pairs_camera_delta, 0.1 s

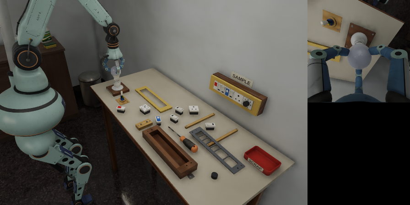R -226 -186 1321, 0 82 57, -40 -52 76, 49, tips 0 -32 135, 30 16 136, -28 17 135. Base. Camera 1529, 0 -82 -57

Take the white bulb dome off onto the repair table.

position x=+0 y=-5 z=-4 rotation rx=+0.2 ry=-0.1 rz=+0.0 grip=-15 thumb thumb_x=+0 thumb_y=+21 thumb_z=-11 index index_x=-30 index_y=-16 index_z=-18 middle middle_x=+28 middle_y=-16 middle_z=-19 | base forward=+0 left=+0 turn_left=+0.0
